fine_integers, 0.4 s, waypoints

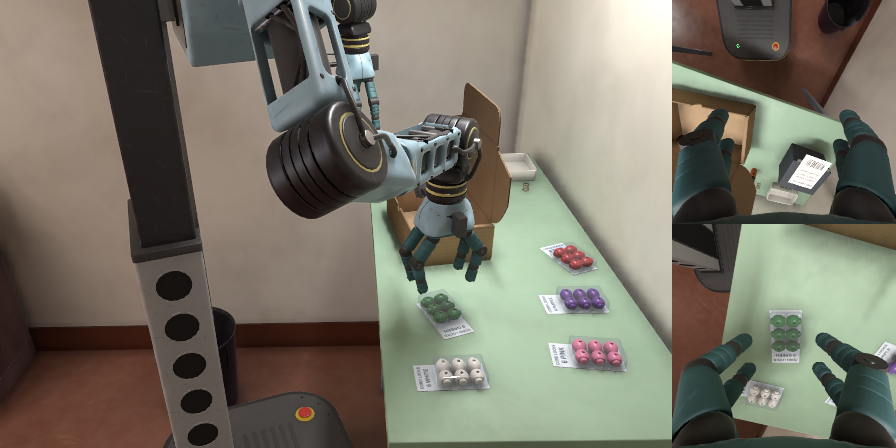R 289 -256 78, 0 0 -100, 100 2 0, 65, tips 19 -41 131, 19 41 131, -19 41 131, -19 -41 131. L 310 182 197, 0 -1 -100, -1 100 -1, 112, tips 19 66 131, 19 -66 131, -19 -66 131, -19 66 131. Base. Camera -101 -964 600, 26 84 -48, 95 -32 -4
28851,-25624,7819,-21960,-22451,2,6541,1857,-4067,13085,1857,4094,13133,-1857,4093,13133,-1857,-4096,13133,31002,18198,19685,105,-31400,95,11170,1857,6607,13107,1857,-6602,13107,-1857,-6600,13108,-1857,6608,13105,0,0,0

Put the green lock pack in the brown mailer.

28891,-25713,1968,-21956,-22451,9,6586,1857,-4090,13085,1857,4133,13133,-1857,4132,13133,-1857,-4135,13132,31006,18199,19685,104,-31406,72,11170,1857,6610,13104,1857,-6606,13105,-1857,-6607,13105,-1857,6614,13102,10,-1,-1
